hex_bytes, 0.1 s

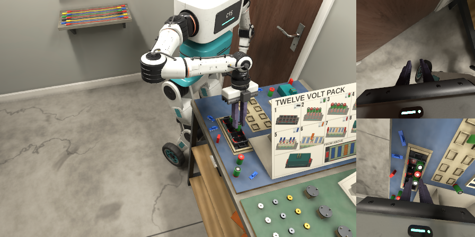R 246 733 634, 11 96 -26, 92 0 38, 21. L 422 1303 1338, 0 100 0, -13 0 -99, 30. Base. Camera 1672, 0 74 67, 100 0 0

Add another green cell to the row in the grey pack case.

80780081C800800800FFE800800800800800800C4C800800800
